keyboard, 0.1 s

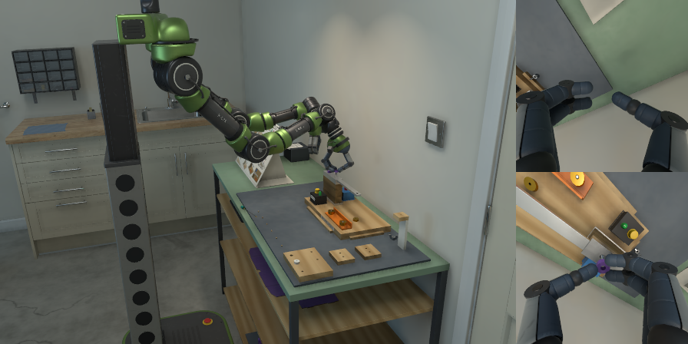R 295 611 1683, -4 100 3, -87 -5 49, 8, tips 0 -14 129, 12 12 131, -12 11 131. L 250 632 2001, -1 100 -8, 37 7 93, 24, tips 0 22 130, 12 -20 131, -12 -20 130. Base. Camera 778, -1 34 94, 100 3 0

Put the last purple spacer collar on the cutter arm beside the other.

R> f2 x4
